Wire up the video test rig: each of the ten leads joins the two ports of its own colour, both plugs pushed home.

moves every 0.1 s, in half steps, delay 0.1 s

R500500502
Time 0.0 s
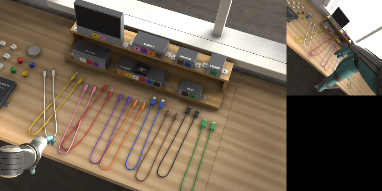C556 R434767376500600500539500592081t513490603i518589604m503590605e349712344

R500494502
R500480502e500482500
R502462502e500464500
R502448500e500450500
R500442500e500448500
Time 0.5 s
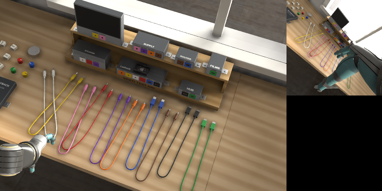C556 R434762376500600500539500592081t513490603i518589604m503590605e349707344

R500442500e500450500
R500450502e500450500
R500466502e502454500
hold
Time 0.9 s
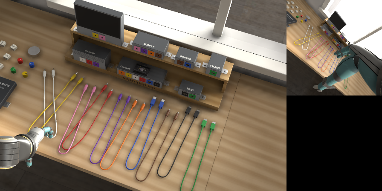C556 R434753376500600500539500592081t513490603i518589604m503590605e349700344

hold
R502500502
hold
hold
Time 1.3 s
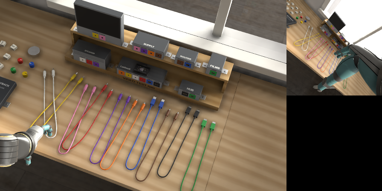C556 R434751376500600500539500592081t513490603i518589604m503590605e349696344

hold
B501499500
B507497500
B515493500
B524488500
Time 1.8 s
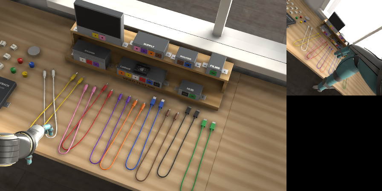C556 R435751376500600500539500592081t513490603i518589604m503590605e350697345

B533483500
B541480500
B548477500
B553474500
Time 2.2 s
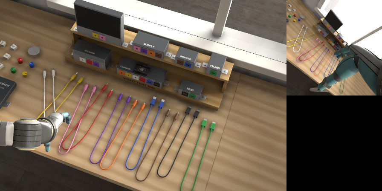C556 R448751388500600500539500592081t513490603i518589604m503590605e361697354

B558471500
B561470499
B562469499
B562469500
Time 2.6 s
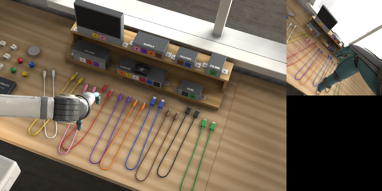C556 R469751406500600500539500592081t513490603i518589604m503590605e381697372

B562470500
B560471500
B556473500
B550475500
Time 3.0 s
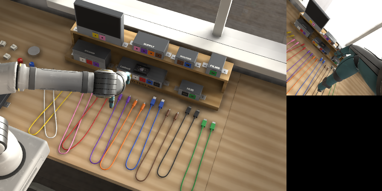C556 R494751427500600500539500592081t513490603i518589604m503590605e408697395

B544478500
B537481500
B530486500
B521490500
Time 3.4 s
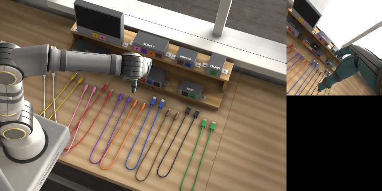C556 R506751438500600500539500592081t513490603i518589604m503590605e420697405

B511494500
hold
hold
hold
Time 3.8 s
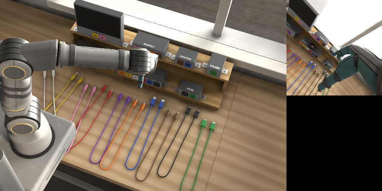C556 R510751441500600500539500592081t513490603i518589604m503590605e425697409

hold
hold
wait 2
Ri499500500m500496500
Ri498500500m500476497
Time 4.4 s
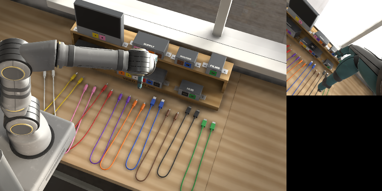C556 R510751441500600500539500592081t513490603i518589604m503590605e425697409

Ri496500500m501455480
Ri496500500m501454466
Rm501471462
hold
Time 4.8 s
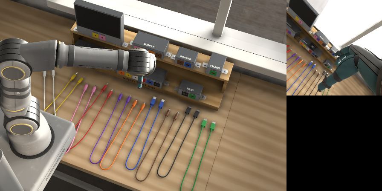C556 R510751441500600500539500592063t513490603i514589604m504542581e425697409

hold
Rm501500496
Rt500502501i500498501m500500498
R505508514496506500500t500507501i500493499m500500499
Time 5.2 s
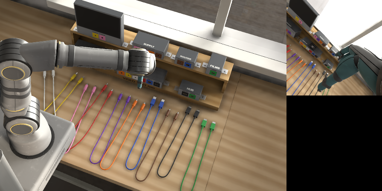C556 R510751441500600500539500592060t513490603i513588604m505537563e425697409

R509518527494516501500t500510498i499488494
R515532545488526503500t500512494i500488490
R518542557486536505500i500489488
R518548562486540505500i501490491
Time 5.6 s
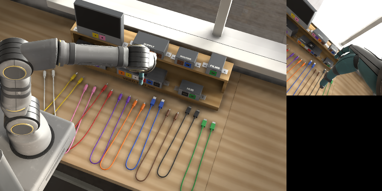C556 R511754444499600497547503588045t512498602i513575600m505537562e425697410

R518550562486542505500t497498492i501490496
R514550559488542505500i501491499
R512552557490542505500t498499488i500495500
R505554554494542505500t499506492i500495500
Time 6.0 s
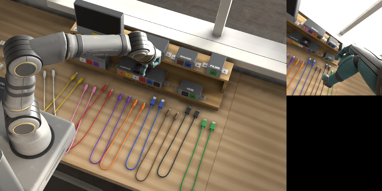C556 R514763455493599489567513573030t514507599i514563592m505537562e430698413

R503556550496542504500t500511495i500496500
R497558547498542504500t501510497
R494558543498542504500t501509499
R488560537500542502500t501504499i501497499
